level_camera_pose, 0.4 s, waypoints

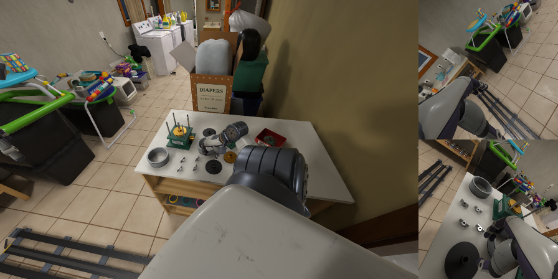R 10 571 449, -1 100 0, -90 -1 45, 43, tips 15 18 124, 23 76 126, 6 76 125, -10 40 66, -22 40 59. L -487 255 225, 0 100 0, 85 0 -52, 96, tips 15 12 123, 21 -106 124, 4 -106 125, -13 -107 122, -28 -104 102. Base. Head -58 46. Camera 660, 0 72 70, 100 0 0
R502643362499600500410499545043t500500500i500500500m500500500r500500500l500500500 L378564306500600500585500448096t500500500i500500500m500500500r500500500l500500500 B500500500 E500500

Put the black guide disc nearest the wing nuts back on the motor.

R507648358499600500411499546043
